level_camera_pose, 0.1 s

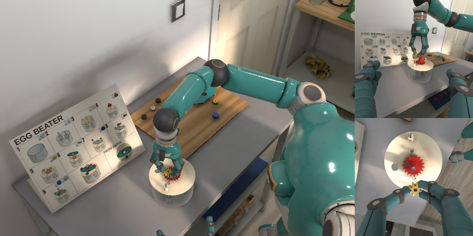R -33 996 724, 0 100 -2, 94 -1 -35, 15, tips 0 -15 145, 12 15 146, -12 17 146. L 23 972 504, -33 7 94, 94 0 33, 126, tips 0 75 145, 12 -74 147, -12 -74 147. Base. Camera 1170, 0 72 70, 100 0 0
R492749431500600498594499465015t500500500i500500500m500500500 L506743376467507594594500533126t500500500i500500500m500500500 B500500500

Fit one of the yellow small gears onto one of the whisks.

R492750431501600498594498465000t500508497i500494498m500493498
